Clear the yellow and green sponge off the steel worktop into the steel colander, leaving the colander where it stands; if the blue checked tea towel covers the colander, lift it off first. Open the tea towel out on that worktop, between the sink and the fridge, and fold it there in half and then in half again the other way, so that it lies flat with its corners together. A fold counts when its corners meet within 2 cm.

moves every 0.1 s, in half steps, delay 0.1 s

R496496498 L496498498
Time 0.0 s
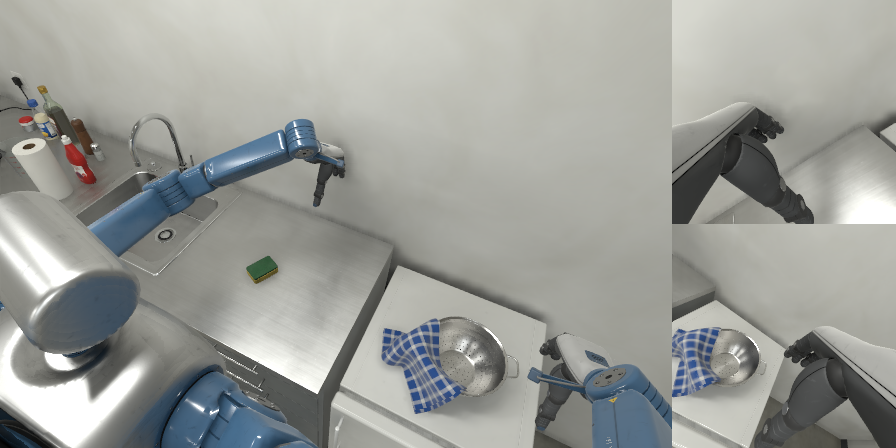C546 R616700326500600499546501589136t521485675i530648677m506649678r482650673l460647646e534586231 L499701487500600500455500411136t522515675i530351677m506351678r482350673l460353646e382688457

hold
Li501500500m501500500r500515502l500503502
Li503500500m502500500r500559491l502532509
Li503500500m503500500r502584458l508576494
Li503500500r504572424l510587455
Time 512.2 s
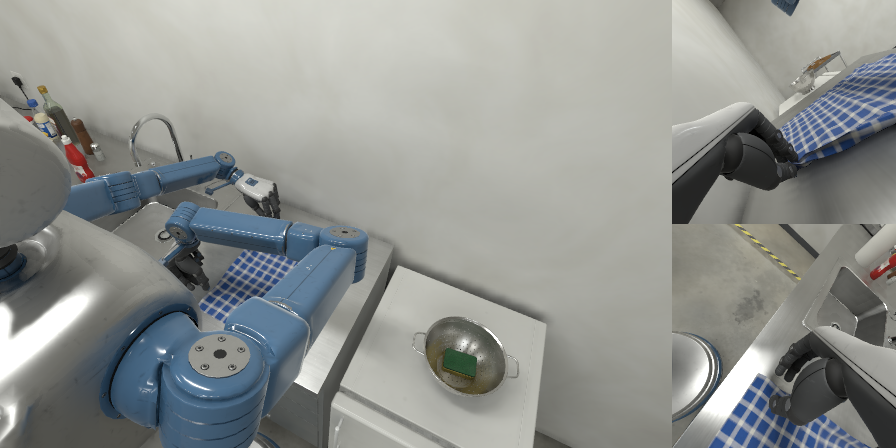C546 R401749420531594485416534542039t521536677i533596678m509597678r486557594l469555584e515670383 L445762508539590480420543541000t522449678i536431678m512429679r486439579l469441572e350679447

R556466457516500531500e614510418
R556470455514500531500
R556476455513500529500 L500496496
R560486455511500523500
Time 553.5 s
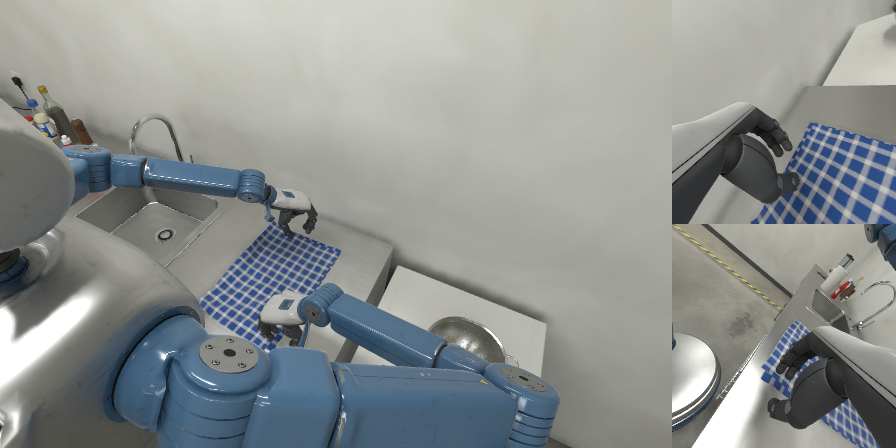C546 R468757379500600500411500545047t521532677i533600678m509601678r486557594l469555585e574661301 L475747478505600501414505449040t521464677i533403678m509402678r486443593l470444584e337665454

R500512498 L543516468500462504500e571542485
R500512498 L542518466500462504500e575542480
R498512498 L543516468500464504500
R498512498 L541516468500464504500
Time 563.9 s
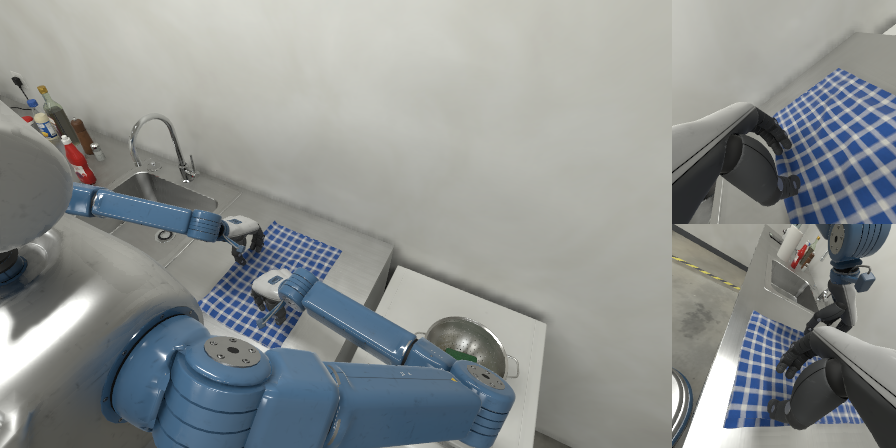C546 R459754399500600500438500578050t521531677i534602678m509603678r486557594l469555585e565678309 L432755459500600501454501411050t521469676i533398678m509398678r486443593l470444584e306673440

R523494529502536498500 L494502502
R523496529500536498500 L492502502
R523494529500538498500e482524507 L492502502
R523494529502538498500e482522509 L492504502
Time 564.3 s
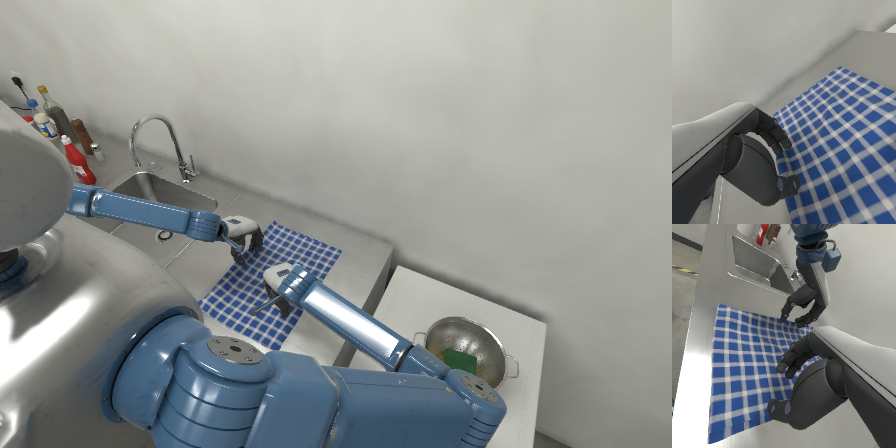C546 R465753406499600499461500592050t521531677i534602678m509603678r486557594l469555585e562683307 L431756460500600501454501411050t521469676i533398678m509398678r486443593l470444584e305673439

R523494529502536498500 L494502502
R523496529500536498500 L494502500
R523494529502536498500 L494502502
R523494529502536498500 L494502502
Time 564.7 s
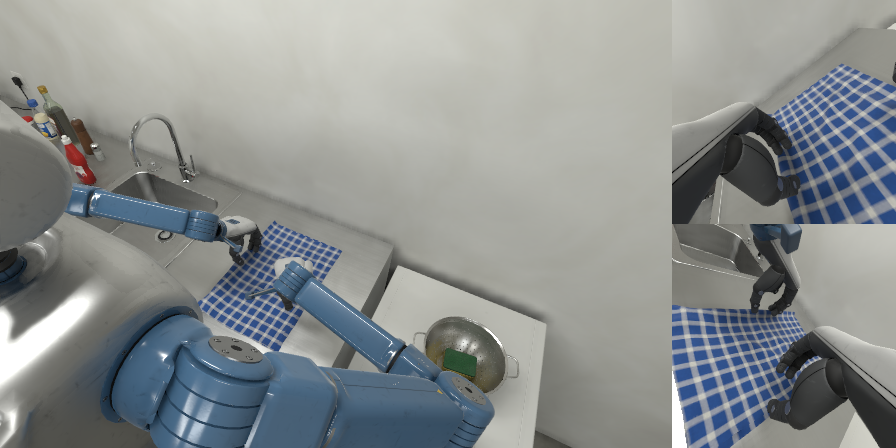C546 R470752413499600499488501599050t521531677i534602678m509603678r486557594l469555585e558688308 L429757461500600501454501411050t521469676i533398678m509398678r486443593l470444584e304673439

R523494529500536498500 L494502502
R523494529500536498500 L492502502
R521498527500536498500 L492502502
R521500527500536498500e471524529 L494502502
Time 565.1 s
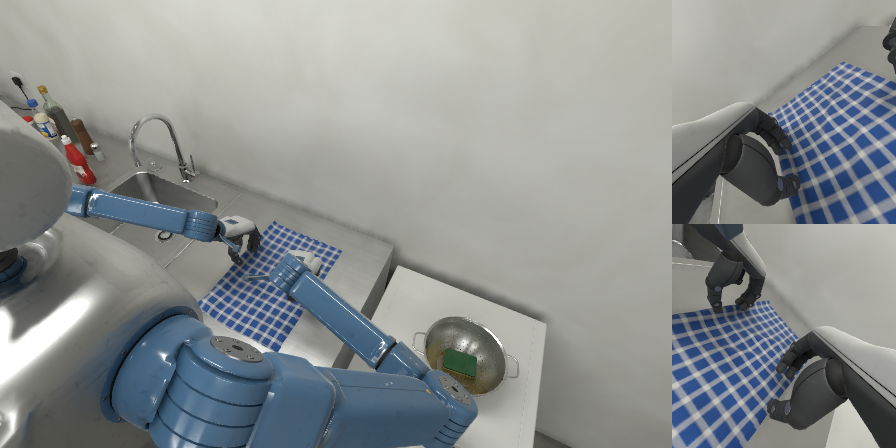C546 R475751419499600500515501599050t521531677i534602678m509603678r486557594l469555585e552694311 L428758461500600501454501411050t521469676i533398678m509398678r486443593l470444584e303673438

R519506527500532498500e475520529 L494502502
R517512527502526498500 L494502500
R517526527500518498500 L496502500
R515536525500512498500 L496500500
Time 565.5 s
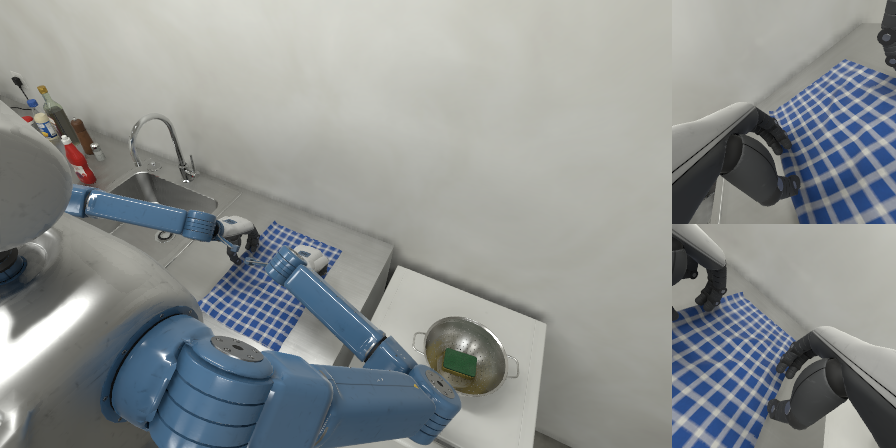C546 R479753426499600500537500593050t521531677i534602678m509603678r486557594l469555585e547698316 L427759462500600501454501411050t521469676i533398678m509398678r486443593l470444584e302673438

R513538521502510498500 L496500500
R509532516502508498500
R504518506
hold
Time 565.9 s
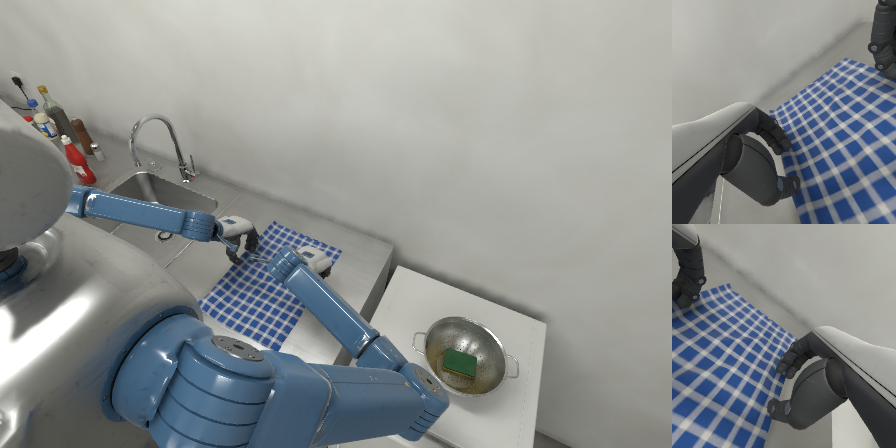C546 R482760431500600499545501589050t521531677i534602678m509603678r486557594l469555585e543702318 L426760463500600501454501411050t521469676i533398678m509398678r486443593l470444584e301672438

hold
R500510496 L502510496
R498524496e496504500 L504522494e514508501
R498528496e496504500 L504524494
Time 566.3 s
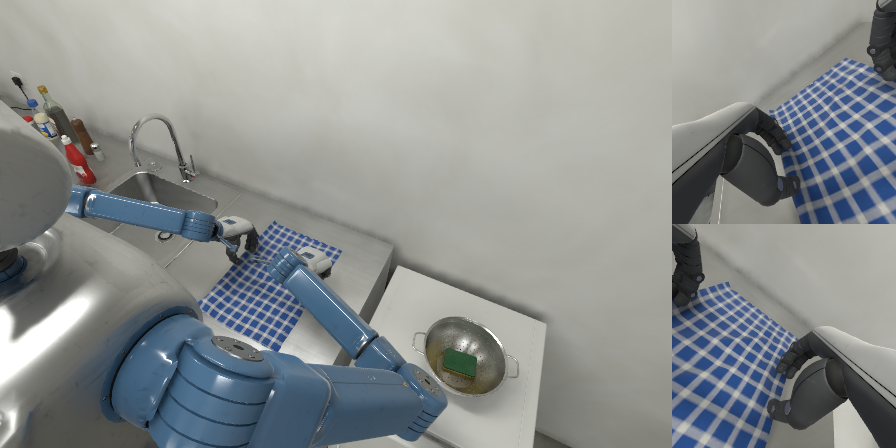C546 R482762431501600500545500589050t521531677i534602678m509603678r486557594l469555585e542702318 L426761463500600501454501411050t521469676i533398678m509398678r486443593l470444584e302673438

R500522498e496504500 L502520498
R500520498e494506498 L500520498
R500520498e494506498 L500520496
R500520498e494504500 L502518496
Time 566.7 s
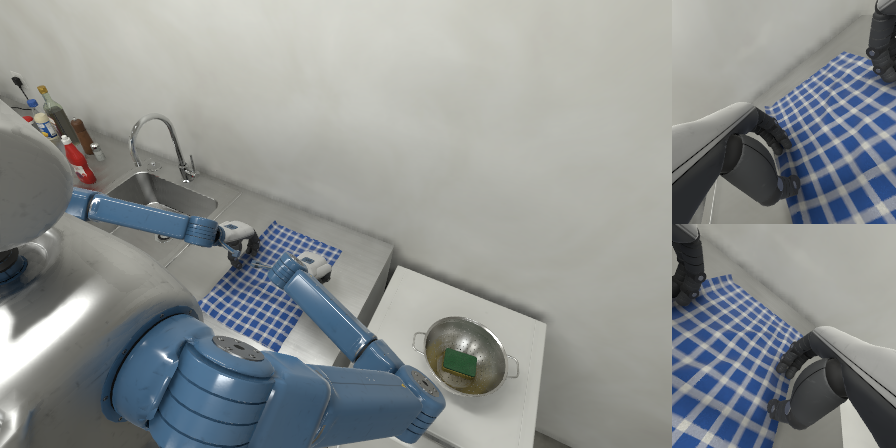C546 R482768431501600500545500589050t521531677i534602678m509603678r486557594l469555585e541703317 L426766463500600501454501411050t521469676i533398678m509398678r486443593l470444584e303675437

R500520496e496504500 L500516496
R500512496 L500512496
Rt501502500i500498500m500499500 Lt501498500i500501500m500501500
R500512496t501504500i500495500m500496500 L498512496t501496500i500504500m500504500
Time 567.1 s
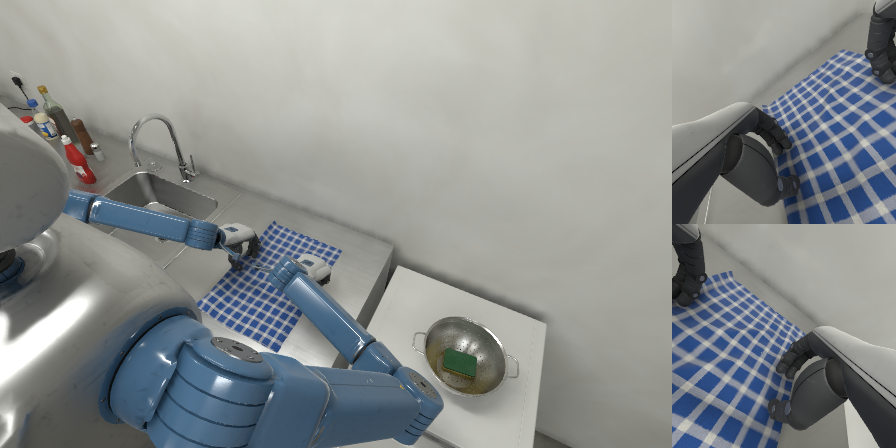C546 R482770431500600500545500589049t521532676i534602678m509603678r486557594l469555585e541704317 L427768462501600501454501411049t520469676i533398678m509398678r486443593l470444584e304676437

R500512492 L498512494
R500512490i500494500m500496500 L496512492t501496500i500504500m500504500
R500512490t501504501i500494500m500496501 L496512490t501496500i500504500m500504500
R498512490i500494500m500496501 L494510490i500504500m500504500
